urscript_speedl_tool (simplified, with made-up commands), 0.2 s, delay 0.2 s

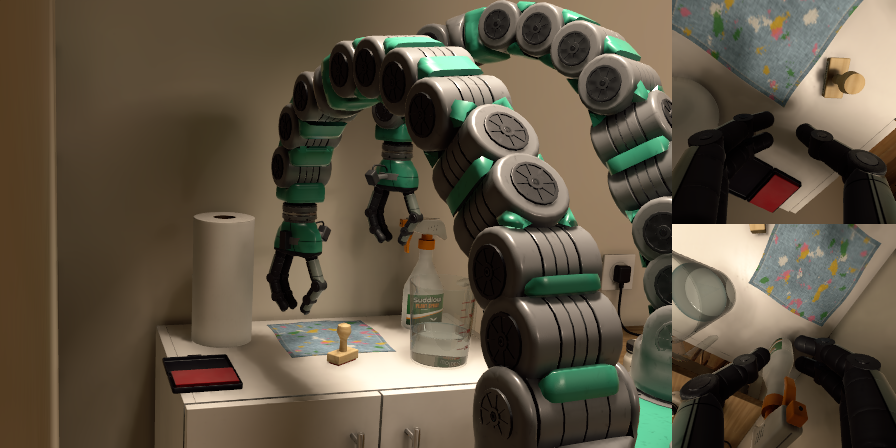R 123 296 1597, 1 100 0, -77 1 63, 23, tips 0 -22 145, 12 18 146, -12 18 146. L -51 394 1435, 0 100 -1, 78 -1 -63, 21, tips 0 21 144, 12 -18 146, -12 -18 146. Camera 492, 1 17 99, 100 -5 0

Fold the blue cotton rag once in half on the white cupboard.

right: speedl(in_tool([0.025, 0.038, 0.095, 0.03, 0.01, 0.72]), a=5)
right: rq_move(203)
right: set_thumb([0.000, 0.000, 0.000])
right: set_index([0.000, 0.000, 0.000])
right: set_middle([0.000, 0.000, 0.000])
left: speedl(in_tool([0.060, -0.071, -0.001, -0.01, 0.00, 0.73]), a=5)
left: rq_move(202)
left: set_thumb([0.000, 0.000, 0.000])
left: set_index([0.000, -0.005, 0.003])
left: set_middle([0.000, 0.000, 0.000])
